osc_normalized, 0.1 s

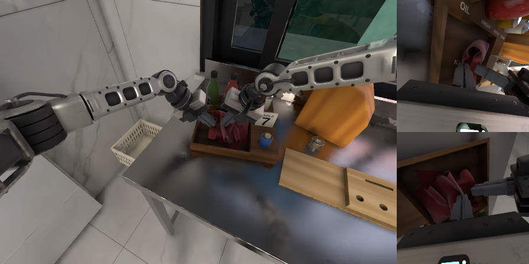R 524 -89 60, 23 38 -89, 18 89 43, 2. L 533 -42 46, 2 -66 -75, -15 -74 65, 2. Base. Head 0 49. Camera 118 0 472, 66 0 -75, 0 -100 0

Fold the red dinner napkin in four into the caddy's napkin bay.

[0.007, 0.032, -0.014, -0.006, -0.004, 0.000, 0.99, 0.008, 0.034, -0.017, -0.005, -0.001, 0.000, 0.99, 0.000, 0.000, 0.000, 0.000, 0.000]
